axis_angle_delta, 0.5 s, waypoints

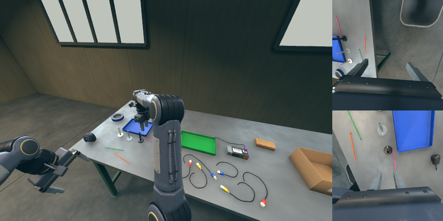R 395 -525 161, 0 1 -100, 5 -100 -1, 33. L 455 -135 195, 3 -28 -96, -4 96 -28, 110. Camera 13 -82 658, 38 -75 -54, -89 -45 0

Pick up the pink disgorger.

right position: -1.8 -3.5 -10.4; rotation: -0.06 0.00 1.00 4.9
left position: -5.1 -11.3 0.0; rotation: -0.98 -0.10 0.15 19.3
